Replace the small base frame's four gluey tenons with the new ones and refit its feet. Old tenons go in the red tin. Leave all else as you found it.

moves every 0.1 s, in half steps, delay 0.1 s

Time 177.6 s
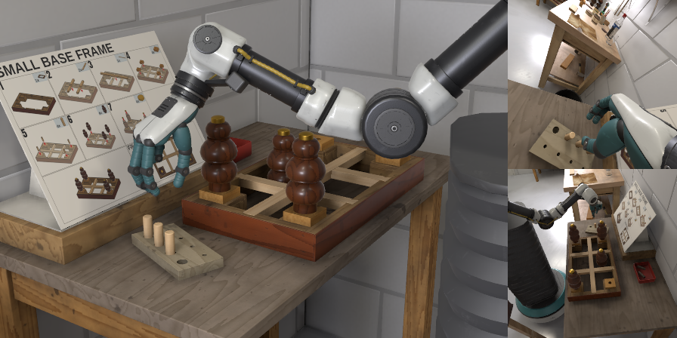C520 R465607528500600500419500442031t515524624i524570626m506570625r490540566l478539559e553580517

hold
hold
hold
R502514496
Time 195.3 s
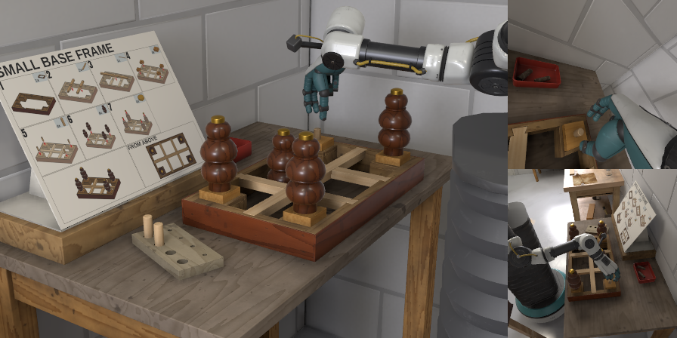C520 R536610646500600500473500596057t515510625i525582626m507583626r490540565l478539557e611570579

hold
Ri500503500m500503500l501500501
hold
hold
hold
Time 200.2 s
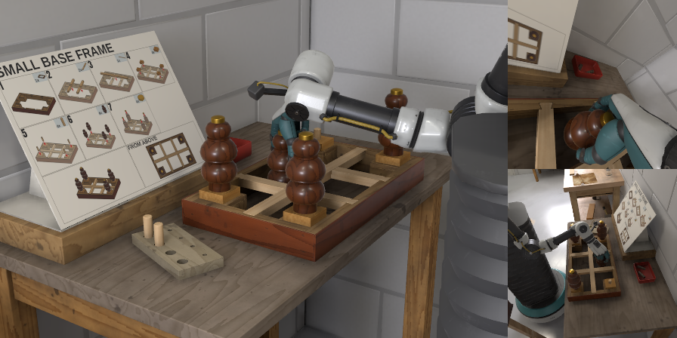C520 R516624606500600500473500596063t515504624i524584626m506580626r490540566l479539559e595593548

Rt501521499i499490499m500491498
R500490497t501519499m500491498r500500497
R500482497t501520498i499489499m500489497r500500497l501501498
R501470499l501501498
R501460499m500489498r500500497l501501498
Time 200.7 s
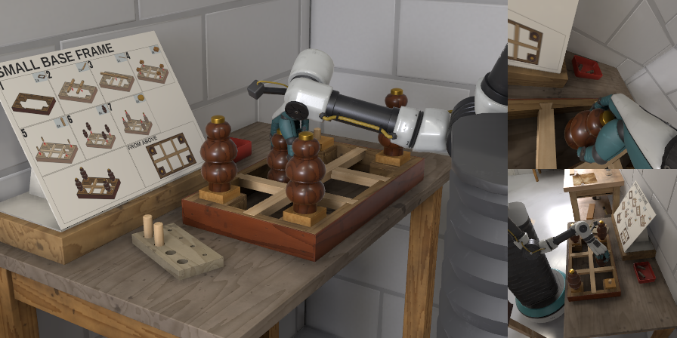C520 R516623606500600500473500596059t515507624i524582625m506580625r490540562l479540556e594593548

R500450497l500500498
R500446497r500501497l500500498
R500450497
R501458499r500501497l500501498
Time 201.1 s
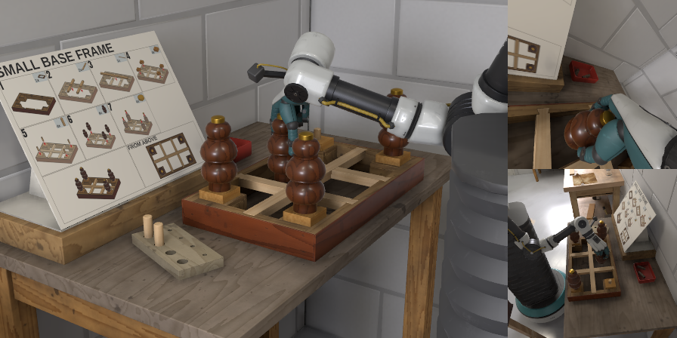C520 R516615606500600500473500596059t515507624i524582625m506579625r490540559l479540553e593592550

R501476499
hold
Rr500501499
hold
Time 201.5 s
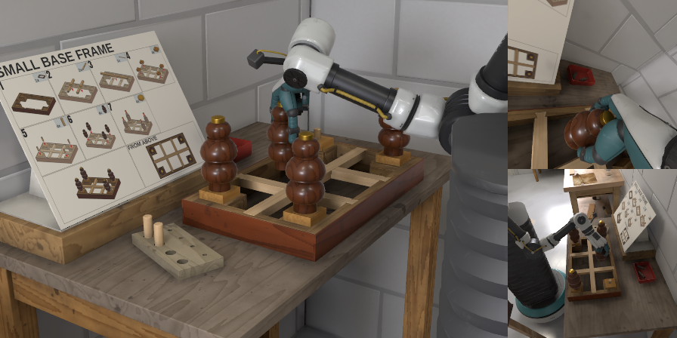C520 R516610606500600500473500596059t515507624i524582625m506579625r490541557l478541551e592590552

R503492500
R509486516
R520478536
R529470558
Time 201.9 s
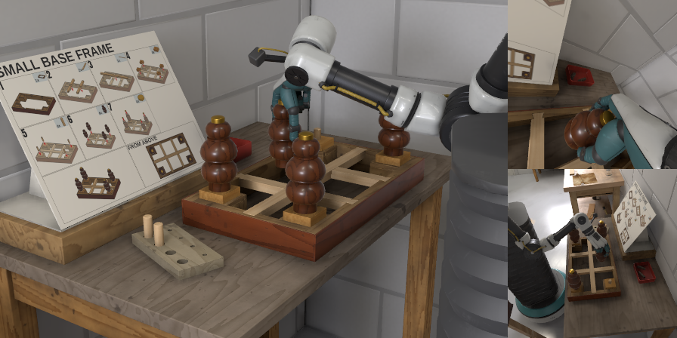C520 R517609608500600500473500596059t515507624i524582625m506579625r490542556l478541551e593590553

R538462574
R545460584
R546458588
R546460588
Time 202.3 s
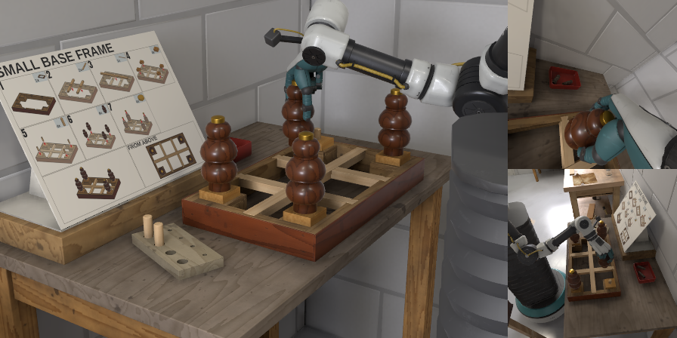C520 R526602625501600500473500596059t515507624i524582625m506579625r490542556l478541551e602581569

R545464587
R539474581
R534486569
R521506540
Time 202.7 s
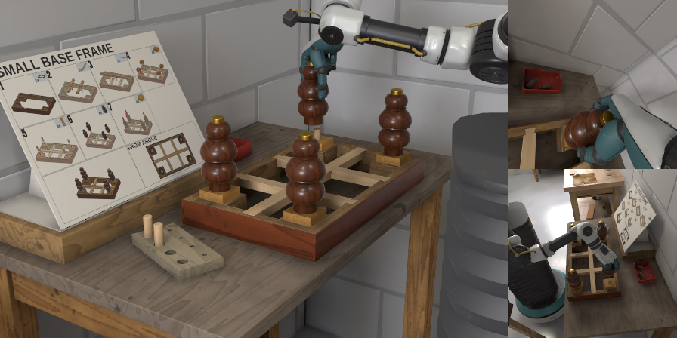C520 R534597643500600500473500596059t515507624i524582625m506579625r490542556l478541551e612566582

R509522513
R501518499
hold
hold
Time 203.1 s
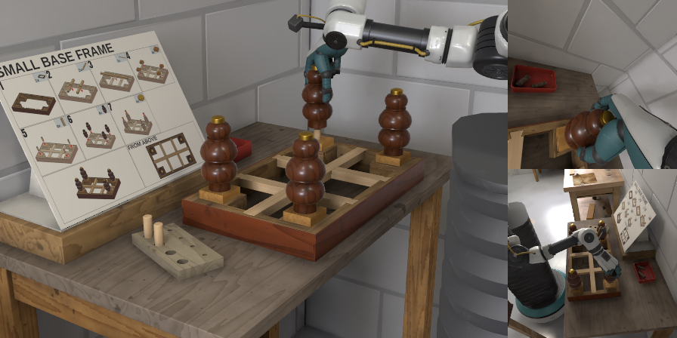C520 R536601647500600500473500596059t515507624i524582625m506579625r490542556l478541551e613564583

hold
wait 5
R501498499
R503502497
R503502497
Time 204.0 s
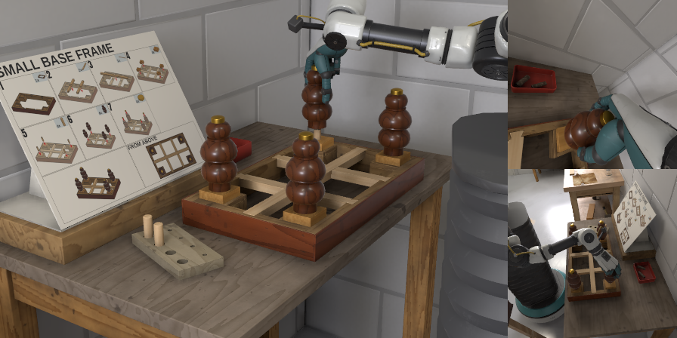C520 R536601647500600500473500596059t515507624i524582625m506579625r490542556l478541551e613564583

R503500497
hold
R503496500
hold
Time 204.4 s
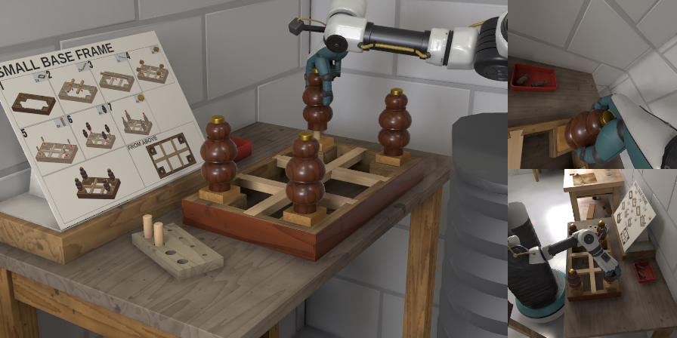C520 R537602647500600500473500596059t515507624i524582625m506579625r490542556l478541551e614565583

R497496497
R496496496
R497496494
R502494496
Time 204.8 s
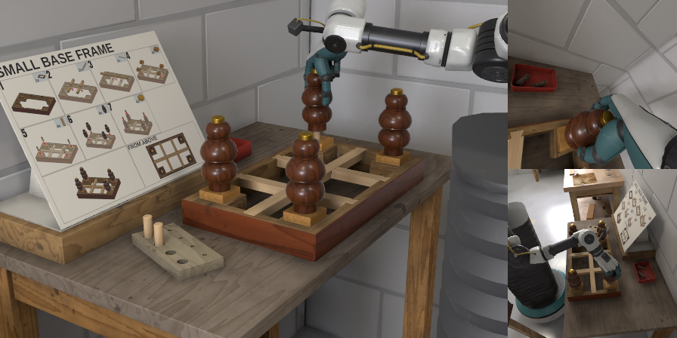C520 R536602647500600500473500596059t515507624i524582625m506579625r490542556l478541551e613565583

R506494497
hold
R501496499
hold
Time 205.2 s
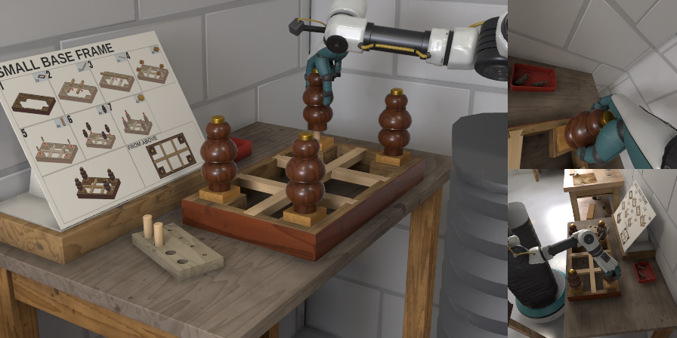C520 R537602647500600500473500596059t515507624i524582625m506579625r490542556l478541551e614565583

R499498496t500520499r500501499
R500498497
R500500497
R501502499
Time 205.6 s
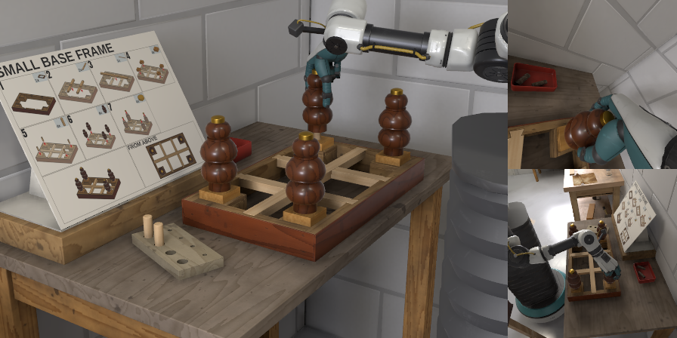C520 R536603647500600500473500596059t515507624i524582625m506579625r490543556l478541551e614565582

R501504499
R500506497
R500506497
R500506497
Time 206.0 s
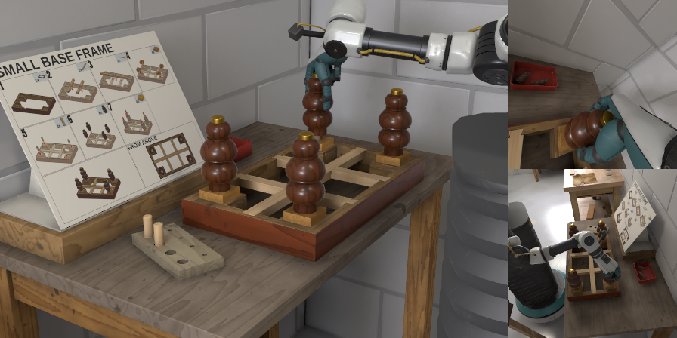C520 R536605647500600500473500596059t515507624i524582625m506579625r490543556l478541551e613566582

R500506497
R502506496
R500506497
R501504499
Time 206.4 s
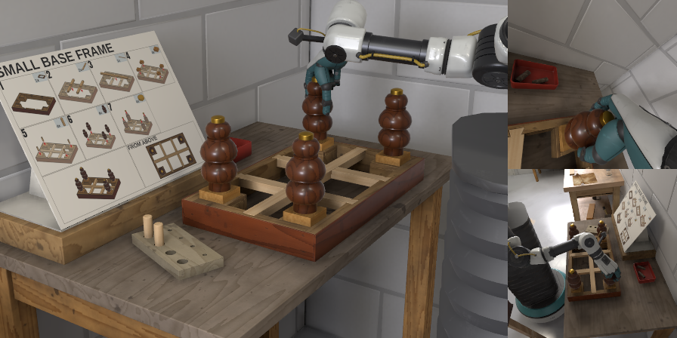C520 R536607647500600500473500596059t515507624i524582625m506579625r490543556l478541551e613568581

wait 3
R500498497t500510500i500495500m500495499
Rt501500500i500500501m500499500
Rt500498500i500502500m500502500
Rt500496500i500504500m500504500
Rt500491500i500512499m500515500r500499502l500499501
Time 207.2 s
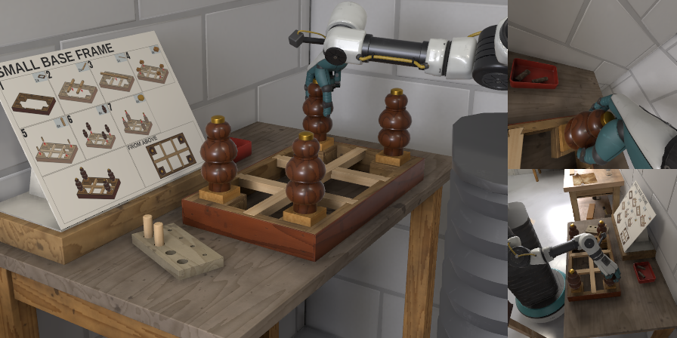C520 R537608647500600500473500596062t515504624i524583626m506580625r490543556l478541551e613568581

Rt500490500i500512500m500516500r500498506l501497503
Rt500496500m500511500r500499504l500498505
Rt500501500r500497504
R503494497r500499506l500500502
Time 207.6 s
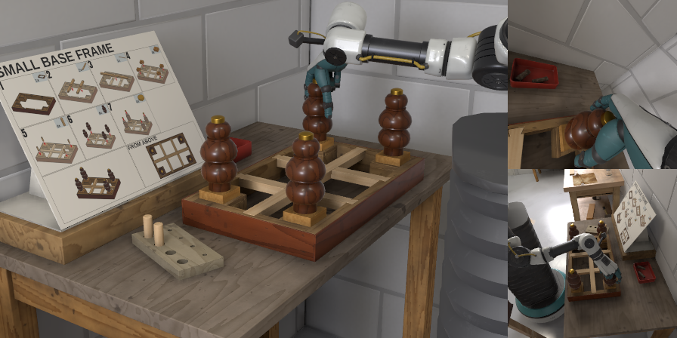C520 R537608647500600500473500596085t515495624i524595625m506595626r490541559l479539553e613568580

R507490499r500500507l500501503
R510474502r499501506
R511448500m500499500r500500502l501500502
R507432499t500512500i500489500m500489500r500500499l501499502
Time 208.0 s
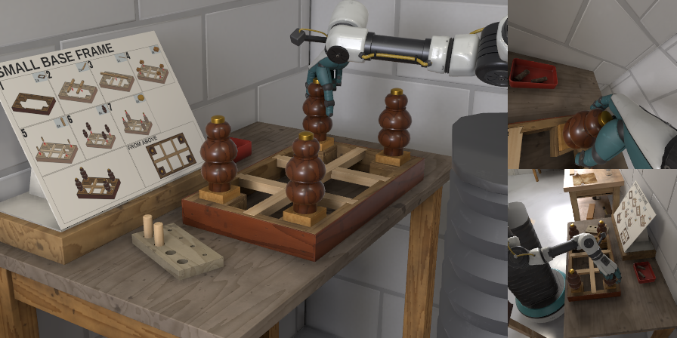C520 R538606648500600500473500596084t515497624i524596626m506596626r490540567l478540558e615566582

R504434499
R499436496500496500500t500511500i500490500m500490500
R490436493500490500500t500504500i500499500m500498499r500500499
R479442486500482500500t500502500i500498500m500497500
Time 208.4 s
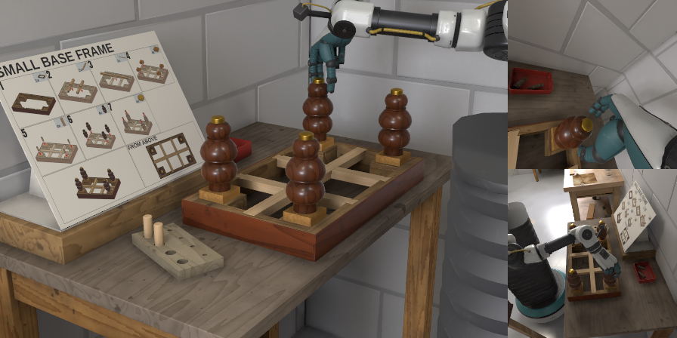C520 R539593648500600500472500596062t515509624i524585626m506586626r490540566l479539560e618556588

R468464480500472500500t501505500i500497500m500497500l500500499
R463480474500464500500t500501500i500498500m500498500l500501500
R463488472500462500500t500506500i500497500m500497500l500500499
R466488469500462500500t500498500i500501500m500501500l500500501
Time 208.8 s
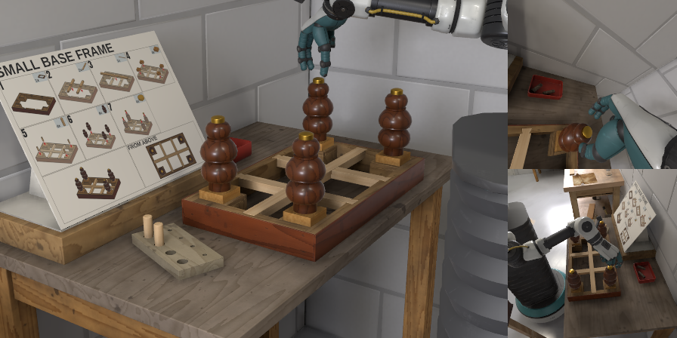C520 R533585644500600500454500589055t515513625i524583626m506582625r490540566l479539559e617552589

R467490468500462500500i500501500
R470492465500462500500
R472492463499462501500
R473492462499462501500
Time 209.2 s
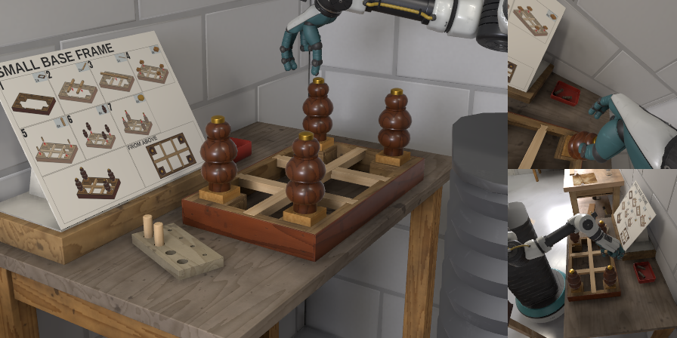C520 R526584638501600501431500572057t515511625i524583626m506583625r490540566l479539560e616553589

R475492461500462500500
R476492457500464500500
R479492454500464500500
R482494454500462500500
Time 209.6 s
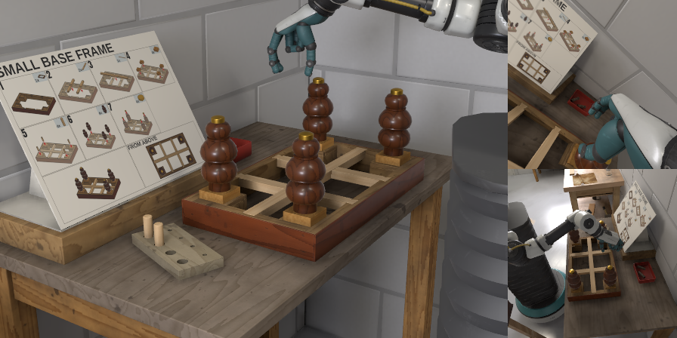C520 R520583630500600500414500551057t515511624i524583626m506583625r490540566l479539560e614554589

R483494453500462500500
R484494450499462501500
R487494447499462501500
R488494446500462500500
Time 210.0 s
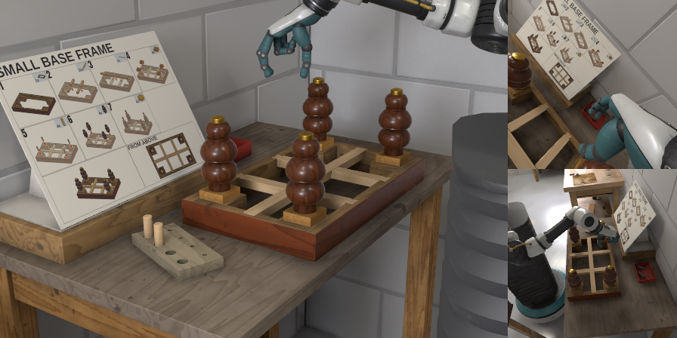C520 R516582620500600500403500525057t515511624i524583626m506583625r490540566l479539560e614554589

R491494443500462500500
R492496442500462500500
R494496440500464500500
R497496438500464500500
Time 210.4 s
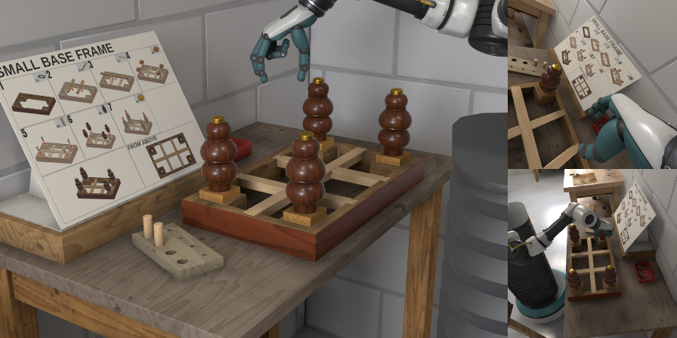C520 R514582608500600501400500497057t515511624i524583626m506583625r490540566l479539560e612555588

R498496436499462501500
R500496432497462500500
R501496431499462499500
R503496429500462500500
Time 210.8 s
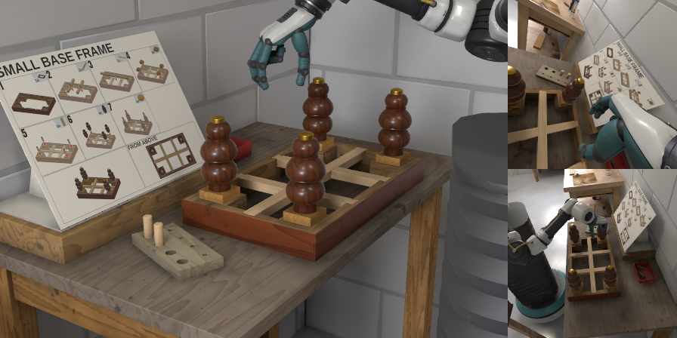C520 R514582595500600500405500470057t515511624i524583626m506583625r490540566l479539560e610557587

R504498428500462500500
R509498427500464500500
R510498423500462500500
R512500421499462499500
